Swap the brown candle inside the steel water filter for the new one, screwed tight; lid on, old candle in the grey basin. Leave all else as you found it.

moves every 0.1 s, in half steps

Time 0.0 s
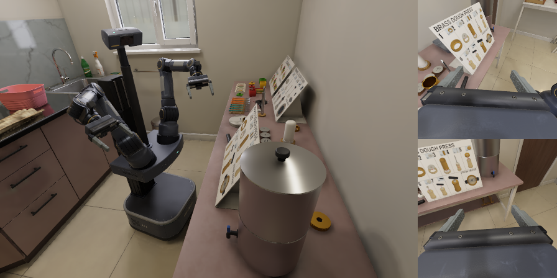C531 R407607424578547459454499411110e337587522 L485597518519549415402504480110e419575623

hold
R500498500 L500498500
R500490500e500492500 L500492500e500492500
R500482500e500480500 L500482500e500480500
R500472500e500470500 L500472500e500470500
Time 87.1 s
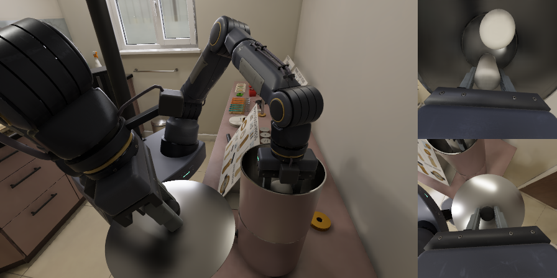C531 R485565303535593514537500407031e396505334 L537598338500600500598500479050e513517410

L499498503500612500500
L498498501500612500500
L496498501500612500500
L497498503500612500500
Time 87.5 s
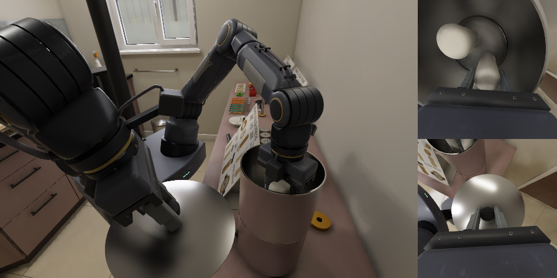C531 R485565303535593514537500407031e396505334 L537598338500600500551500414050e518519412

L499498503500614500500
L499498503500614500500
L499498503500614500500
L499498503500612500500
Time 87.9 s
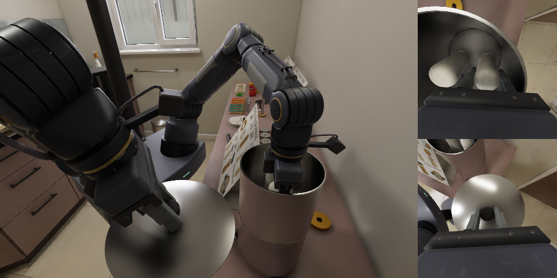C531 R485565303535593514537500407031e396505334 L537598338500600500470500405050e523522413

L500498504500614500500
L500498504500588500500
L500498504500542500500
hold
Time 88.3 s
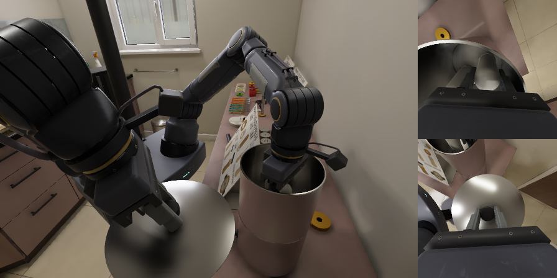C531 R484565302535593514537500407031e396505334 L537598338500600500428500431050e526525414

hold
L500498504500500500510
L500498504500500500508
hold
hold
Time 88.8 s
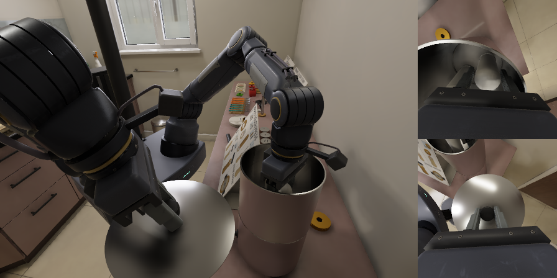C531 R484565303535593514537500407031e396505334 L537598338500600500427500431060e526525415

L499498503500492500500
L499500503500454500500
L499500503500412500500
L499498503500390500500
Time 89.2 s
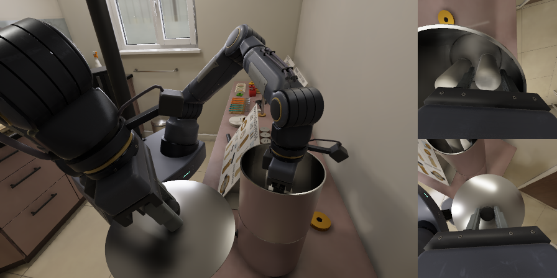C531 R485565303535593514537500407031e396505334 L537598338500600500462500407058e524524414

L499496503500384500500
L499498503500386500500
L499500503500386500500
L499498503500386500500
